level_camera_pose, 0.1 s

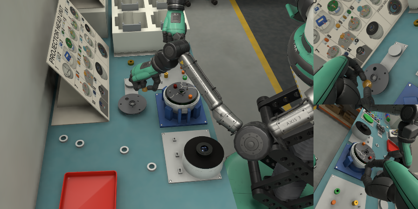R 79 743 1022, 0 100 -5, -7 -5 -100, 0, tips 33 78 95, 29 110 122, 5 40 64, -10 37 59, -22 38 54. L -38 783 854, 0 100 -1, 96 0 -28, 6, tips 18 -31 107, 18 -61 108, 6 -44 63, -10 -41 57, -22 -41 52. Base. Camera 1672, 0 71 71, 100 0 0
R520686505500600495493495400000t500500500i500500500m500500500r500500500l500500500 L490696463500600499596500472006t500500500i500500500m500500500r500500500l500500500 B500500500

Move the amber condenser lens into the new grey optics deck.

Rt501499500 L482703465498600499596501472000t500496498i501506497r499499499l500499499
